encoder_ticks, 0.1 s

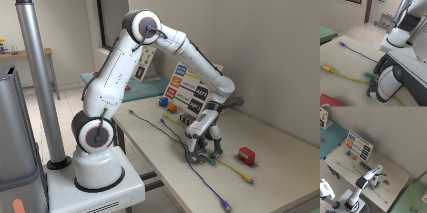R joints -2 26 107 -45 102 161, 449 -84 -3, 2 -30 -95, -100 -2 -1, 13, tips 24 42 154, 25 91 156, 9 62 105, -14 57 94, -30 55 84. Torso joints 464. Base. Camera -37 -745 529, 38 85 -35, 90 -43 -4
2027,2344,3268,1533,3207,3879,13,24,42,154,25,91,156,9,62,105,-14,57,94,-30,55,84,464,0,0,2048

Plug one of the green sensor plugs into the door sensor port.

2031,2351,3265,1538,3206,3878,10,25,45,154,25,88,156,9,62,103,-14,57,92,-30,56,83,463,0,0,2048
